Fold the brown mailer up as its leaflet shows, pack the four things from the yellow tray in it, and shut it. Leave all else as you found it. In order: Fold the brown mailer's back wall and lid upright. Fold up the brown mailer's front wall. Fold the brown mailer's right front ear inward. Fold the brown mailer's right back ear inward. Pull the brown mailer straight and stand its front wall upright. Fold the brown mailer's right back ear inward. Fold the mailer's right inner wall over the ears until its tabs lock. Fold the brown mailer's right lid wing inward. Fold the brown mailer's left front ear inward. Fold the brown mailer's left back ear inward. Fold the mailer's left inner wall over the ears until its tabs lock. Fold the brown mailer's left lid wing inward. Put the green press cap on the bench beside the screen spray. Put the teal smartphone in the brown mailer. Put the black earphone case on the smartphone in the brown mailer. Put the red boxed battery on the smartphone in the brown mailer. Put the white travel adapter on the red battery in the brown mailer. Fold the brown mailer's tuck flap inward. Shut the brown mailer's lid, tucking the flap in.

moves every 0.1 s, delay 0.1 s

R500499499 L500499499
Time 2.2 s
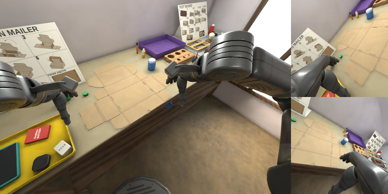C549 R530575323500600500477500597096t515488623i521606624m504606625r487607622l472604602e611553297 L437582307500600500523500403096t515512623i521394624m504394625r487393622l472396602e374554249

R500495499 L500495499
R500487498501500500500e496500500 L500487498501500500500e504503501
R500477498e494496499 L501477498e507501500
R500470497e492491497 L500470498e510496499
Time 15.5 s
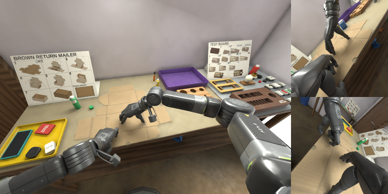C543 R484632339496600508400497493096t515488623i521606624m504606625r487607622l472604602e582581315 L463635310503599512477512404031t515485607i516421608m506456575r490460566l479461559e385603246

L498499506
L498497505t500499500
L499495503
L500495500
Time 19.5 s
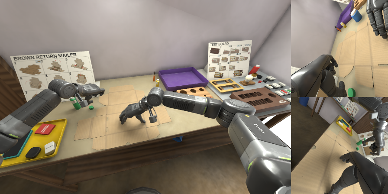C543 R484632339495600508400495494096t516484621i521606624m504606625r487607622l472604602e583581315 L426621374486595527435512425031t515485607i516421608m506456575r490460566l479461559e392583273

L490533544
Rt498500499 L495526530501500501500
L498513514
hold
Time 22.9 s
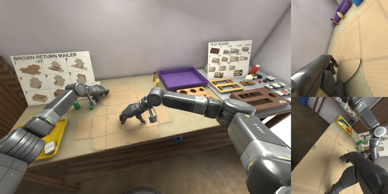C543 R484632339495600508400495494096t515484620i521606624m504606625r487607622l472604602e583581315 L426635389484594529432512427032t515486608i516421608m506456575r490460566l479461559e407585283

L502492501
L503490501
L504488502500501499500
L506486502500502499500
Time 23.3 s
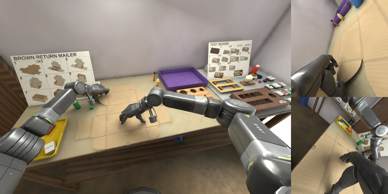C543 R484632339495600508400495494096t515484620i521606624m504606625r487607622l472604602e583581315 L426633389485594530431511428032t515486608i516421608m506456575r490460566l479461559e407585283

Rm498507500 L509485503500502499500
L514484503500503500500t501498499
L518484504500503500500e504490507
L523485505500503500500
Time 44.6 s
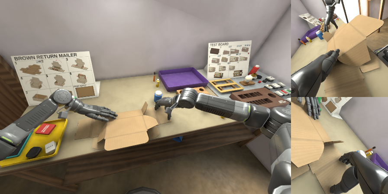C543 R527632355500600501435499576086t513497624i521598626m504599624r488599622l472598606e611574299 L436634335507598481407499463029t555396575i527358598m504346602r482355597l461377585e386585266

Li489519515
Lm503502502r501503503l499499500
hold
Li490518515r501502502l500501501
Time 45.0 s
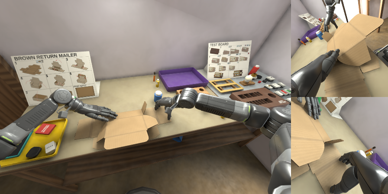C543 R527632355500600501435499576086t513497624i521598626m504599624r488599622l472598606e611574299 L436633335507598481407499463029t555396575i527358598m504347602r483357600l459376583e386585266

Lr500499498l500500501
Lr500497497
Li490517514l500501501
Lr500498498
Lr500501501l501502502
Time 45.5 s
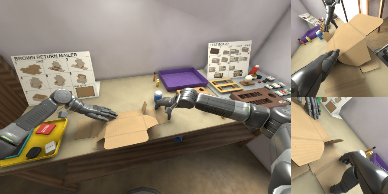C543 R527632355500600501435499576086t513497624i521598626m504599624r488599622l472598606e611574299 L436633335507598481407499464029t555396575i527357598m504347602r483354597l460377585e386585266

Lr500503502
Li490517514r500503502
Li490516514m503502503r499497495l501501501
Lr499495493
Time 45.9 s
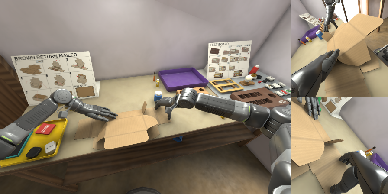C543 R527632355500600501435499576086t513497624i521598626m504599624r488599622l472598606e611574299 L436633335507598481407499464029t555396575i527357598m504347602r483360603l460378586e386585266

Li490516513r499494491
Lr499496493l500501501
Lm503502502r499497493
hold
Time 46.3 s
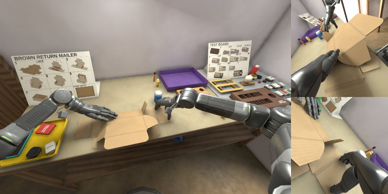C543 R527632355500600501435499576086t513497624i521598626m504599624r488599622l472598606e611574299 L436633335507598481407499463030t555396575i526357597m504346602r482356599l461379586e386585266

L495512499494501506500i490515513r500500497l500500501
L491502501492502500500m503502503r500500497
L488492504491503496500i491515513l500499500
L486482506492504495500i494514512r501501503l499499499
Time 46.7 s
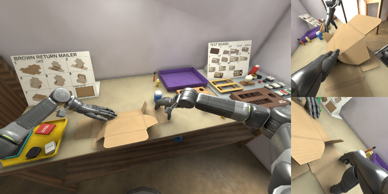C543 R527631355500600501435499576087t514497624i521598626m504599624r488599622l472598606e611574298 L434632335511596475406502466027t555396575i518363603m506347603r482355593l461378587e388585267

L487476510494504497500i500510508m499500500l499499498
L489475514497503499500i502505503l499498497
L491477519501502501500i504499499m498499498r500502504l500499498
L491481521504501502500i504496498m499498497r500500502
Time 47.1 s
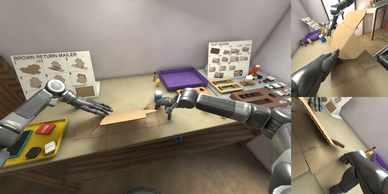C543 R527631355500600501435499576087t514496624i521597626m504598624r488599622l472598606e612574298 L430624338514595471405504469021t555396575i518372610m505348604r483355597l460378587e391582272

L492485522506501503500i506490492r500500501e507484512
L493489520507500503500i506488489m500497497
L494492517506500503500i505490490r500499498
L495496513505499502500i503494494m500497497r500498497
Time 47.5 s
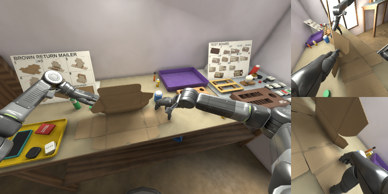C544 R527631355500600501435499576087t514496624i521597626m504598624r488599622l472598606e612574298 L427618347510597479405503470028t555396575i525359599m504347603r483357601l460379588e394575277

L493497512505498502500m500498497
L488497512506496502500
L479496508507494502500
L470495501508491502500m500499498
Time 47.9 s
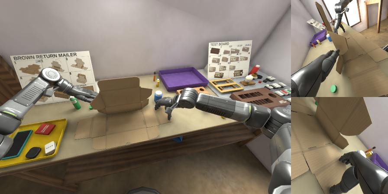C544 R527631355500600501435499576087t514496624i521597626m504598624r488599622l472598606e611574298 L422617351509599487406504466029t555396575i527357597m504347603r483358601l460379588e393574277

L466494490508489502500
L470493475508487502500m500499498
L480494460508487501500m500497497e455504436
L490494449507486499500e456500427
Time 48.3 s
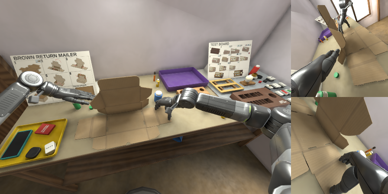C544 R527631355500600501435499576087t514496624i521597626m504598624r488599622l472598606e612574298 L411615344507600499413506452028t555396575i527357597m504349605r483358601l460379588e379576260

L502494445506485498500
L513495446503484499500
L522495448502484499500m500498497
L528497450500483499500
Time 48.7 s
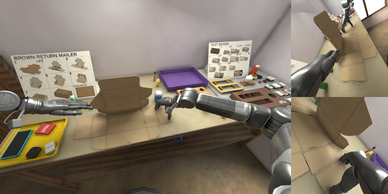C543 R527631355500600501435499576087t514496624i521598626m504598624r488599622l472598606e612574298 L412613326507600506423510437029t555396575i527357597m504347603r483358601l460379588e369574239

L526498458500485499500
L517499476m500499498
Lm500498497
hold
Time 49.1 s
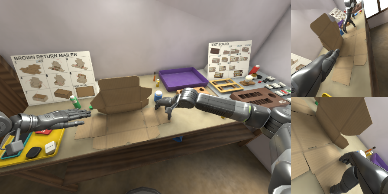C543 R527631355500600501435499576087t513497624i521598626m504599624r488599622l472598606e612574298 L420612312507599509434511425029t555396575i527357597m504349605r483358601l460379587e365569223

L501500503499500500500
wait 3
L501500501
hold
L501501501
hold
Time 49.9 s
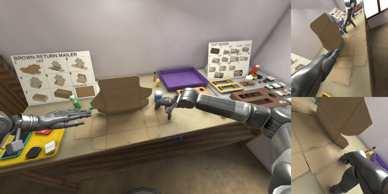C543 R527631355500600501435499576087t513496624i521598626m504598624r488599622l472598606e612574298 L420612312507599508434510425028t555396575i527357597m504349605r483358601l460379587e365569223

hold
L501500502
hold
Lm500499498r500499499l500499499
Lt509506503i498504504m500503502
Lt523530518i494514514m499539520r500518513l500504504
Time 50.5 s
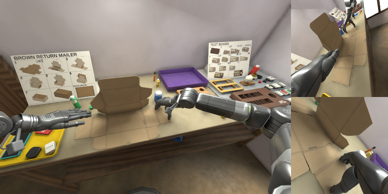C543 R527631355500600501435499576087t513496624i521598626m504598624r488599622l472598606e612574298 L420613312507599508434510425028t555396575i527357597m504350606r483357601l460378587e365569223

Lt517560537i491524520m500585508r503566519l505537518
Lt485584546i491531521m501596473r506597489l514573504
Lt446588534i494524514m502567452r507580453l518575472
Lt443561516i497515507m502525461r504540451l510547457
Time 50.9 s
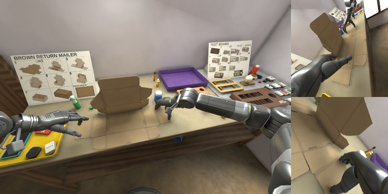C543 R527631355500600501435499576087t513496624i521598626m504598624r488599622l472598606e612574298 L420613312507599508434510425034t567463617i517384619m505445604r488440610l473432602e365569223

Lt465533501l506514470
Lt488514497m501502493r500501493l504501491
Lt494506498m500500495r500500495l501499496
Lt495503499
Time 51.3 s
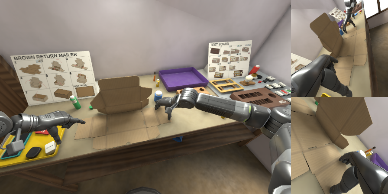C543 R527631355500600501435499576087t513496624i521598626m504598624r488599622l472598606e612574298 L420613312507599508434510425070t520511624i515394623m506457577r490460570l478462563e365569223

Lr500500498l501500498
Lr500500499l500500499
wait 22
R502499496499498500500 L509502502500498500500t500498501i500502501
R499485494499496499500 L517504502500495500500i500505502
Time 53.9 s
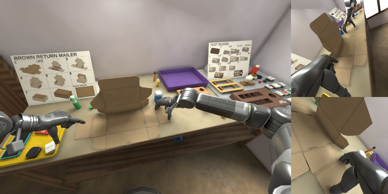C543 R527631355500600501435499576087t513496624i521598626m504598624r488599622l472598606e612574298 L420613312507599508434510425072t515512623i515394623m506456574r490460566l478461560e365569223

R493478492500491500500 L524506502499494500500t500495502
R486478491502487500500t500498500i500501500m500500501r500501500l500502499 L523505500499494501500t500495502i500510503l501500499
R482488487502484499500t500497500i500502500m500501500r500502500l500503499 L522506500499494501500t500497500i500502500l501500500
R479494486502482499500 L522505500500493500500t500496500i500503500
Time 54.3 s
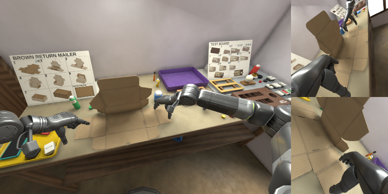C544 R525626352501600501428500569088t515496624i521598626m504599625r488599622l472598606e612572298 L427615312506600507440509421065t516508624i515400626m506456574r490460566l478461560e365571226

R479498486502481498500t500497500i500502500m500502500r500502500l500502499 L522506500500493500500i500499499
R478499487502480499500i500502500r500502500l500502499 L522506500500494500500i500498499
R476499488501480499500t500498500i500502500m500503501r500502500 L522506500499494501500e506509517
R475499491501480500500t500499499i500502499m500503500r500503500l500502499 L522506500499494501500t499498499i499499498
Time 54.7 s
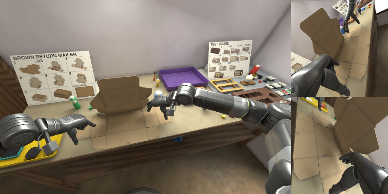C544 R517624347502600504413500549095t515491624i521602625m504601625r488602622l472601604e608572301 L435617313505600507447509416057t516503625i515407627m506456574r490460566l479461560e367575231

R474499493501481500500t500499500 L522505501500494501500t499497500i499496499
R473500494501481500500t501498499i500502499m500502499r500503500l500502499 L522506501500494500500t499496500i500492498
R472500495500481500500e477501517 L522506500500494500500t500496500
R472501495500480500500i500506498m501502500l500501499 L522506499499493500500t500495499
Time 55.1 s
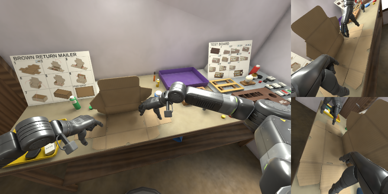C544 R506624344501600506402500522096t515489623i521600626m503605625r488606622l472603603e599574308 L444620313504600507455508411057t515500625i515400626m506456574r490460566l479461560e371581239

R475505496501482500500t500499500 L523508498500493500500t500495497
R479510496501484500500 L523510497501493500500t500496495
R486516497500489500500 L524513495502492500500t500496493
R491521497500493500500 L524515493502492500500t500495491
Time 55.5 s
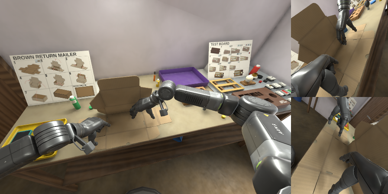C544 R497626343500600507400500501096t515488623i521603625m504606625r488606622l473601604e593575312 L452623313503600507462508408052t515494622i515398625m506456574r490460566l479461560e375586244

R496522498 L524516492502492499500t500492493i500505501
R499519499 L521517492502492499500t500491502i500515503m500500498r500499498l500500498
R501516499m499500501 L517518493502494500500t500499499i500504500m500500501r500499500l500500499
L511519495502496500500t501499493i500505499m500500501l500500501
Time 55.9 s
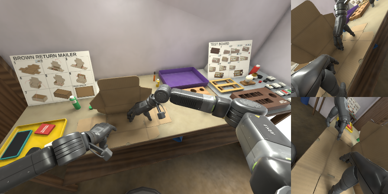C544 R494632343498600507400498495096t515487623i521603625m505605624r488606622l473601604e589579312 L461629311503599510473511404041t515486615i515404626m506456574r490460566l479461559e381596248

R502514499i500503499m499501502 L505517498t500503493i500504494m500500501r500500501l500500501e504508497
Rt501502501i501504499m499502502 L500512501t500499494i500509491e500502498
Ri501505499 L498509502i501514485e499500500
L498506503t500494498i501516498m500500499r500500499l500500499e500501500
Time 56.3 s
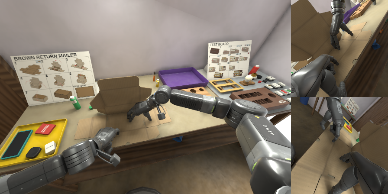C543 R493632343496600508400497495096t514486622i521605624m504605625r488606622l473601604e589579313 L464634310503599513476514404039t516486610i514407621m506456574r490459566l479461560e384600248

Rt502503501i500499500m500503502 L498504505t501486497i502519502m500500497r500500497l500500498
L497502506t502479493i503522499l501500497
Rm500504501 L497505505t500482494i502515498m500500497r500500497
Rt503503501m500504501 L497506505t500477491i503520494m500500497r500500497l501499497
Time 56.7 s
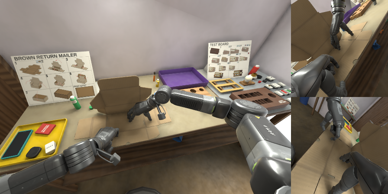C543 R494632343496600508400497495096t514487623i521603625m504605625r488606622l473601604e589580313 L463634311504599514476514404030t518484609i515422618m506456572r490460564l479461558e384600249

Ri500504499 Lm500500497
Ri500505498 Lt500484494i501503501m500500497r500500497l500499498
Rt503504502i500505498m501504501 Lt499510504i499495495m500500502r500500502l500500502
Ri500503499 Lt499513505i498485495
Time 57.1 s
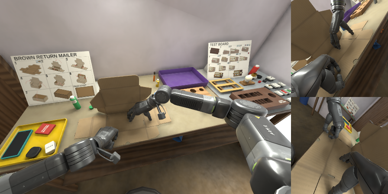C543 R493632343496600508400497495096t515487623i521604625m504605625r488606622l473601604e589579313 L463635312503599513476513404000t518464602i518442611m506456568r490460560l479460555e384600248

Rm500505501 Lt498516504i497478494m500500506
Rt502504501i500502499 Lt499512502i498484499r500500502l500500502
Lt499512502i499493501r500500502
Lt499511502r500500502l500500502
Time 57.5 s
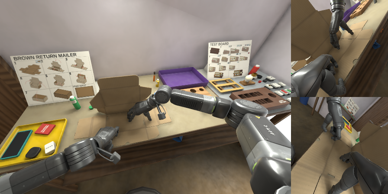C543 R494632343496600508400497495096t515488623i521606624m504606625r488606622l473601604e589579313 L463635312503599512476513404024t516478606i516421606m506456573r490460563l479460557e384600248

L498500500t499511501r500500502
Rm499504500 L498498499i500501501
Lt500508500l500501501
Rt502504501 Lt501504500
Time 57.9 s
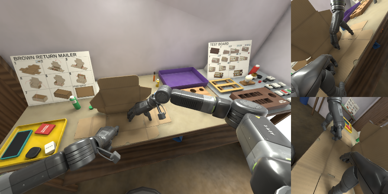C543 R494632343496600508400497495096t515487623i521606624m504606625r488606622l473601604e589579313 L463634311503599512476512404035t514489608i516421608m506456574r490460566l479460559e384600249

Lt501497500
R499500501500500500500t502505501 L499500501t501495499
Lt500495499
Rt503505501
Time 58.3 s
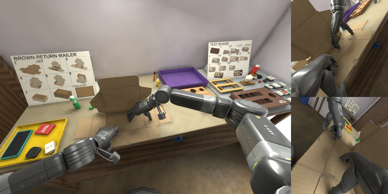C543 R494632343496600508400497494096t515488623i521606624m504607625r488606622l473601604e590579312 L463634311503599512476512404035t515488608i516421608m506456574r490460566l478461560e384600248

Rm500498500 Lt500498500
Rt501503500m501497499
R500501499t500503500
Rm500498500
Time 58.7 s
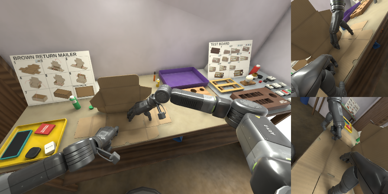C544 R494631343497600508400498494096t517490623i521606624m504607625r488606622l472602604e590579312 L463634311503599512476512404032t516485608i516421608m506456574r490460566l478461560e384600248

Rt500503501
hold
R501506498499501500500t499504501 L500498499
R502514497498501498500 L499496498
R503517497 L500492496
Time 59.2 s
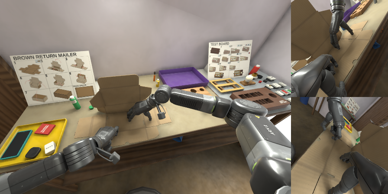C544 R494632343497600508400498495096t516489623i521606624m504606625r488606622l472602604e590579312 L463634311503599512476512404031t516485608i516421608m506456574r490460566l478461560e384600248

L500490495
R503517498m501500501 L500492497
Rm502500501 L500496499
L500499501
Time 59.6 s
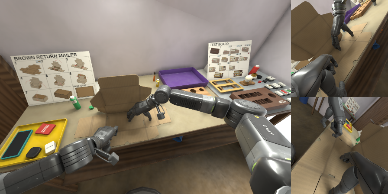C543 R493632343498600508400498495096t514489622i521606624m503606624r488606622l472602604e589579313 L463631310503599512476513404031t516485608i516421608m506456574r490460566l478461560e383599249

Rm502500502
Rt502504501m502500502
hold
Rm502500502
hold
Rm503500502
L499500502
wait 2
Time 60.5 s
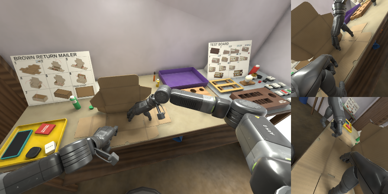C543 R493632343497600508400497496096t515489622i521606624m504606625r488606622l472602603e589579313 L463631310503599512476512404031t516485608i516421608m506456574r490460566l478461560e383599249

L499500501
hold
Rm502501501
hold
hold
Rt502504501
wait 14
Rm502502501
hold
hold
hold
hold
hold
hold
hold
hold
hold
hold
hold
Rm501502501
hold
hold
hold
hold
hold
Rm502502501
hold
hold
hold
hold
hold
hold
hold
hold
hold
Rt503504501
hold
Rm502503501
hold
hold
hold
hold
hold
Rt503504501
hold
hold
hold
hold
Rm501502500
hold
hold
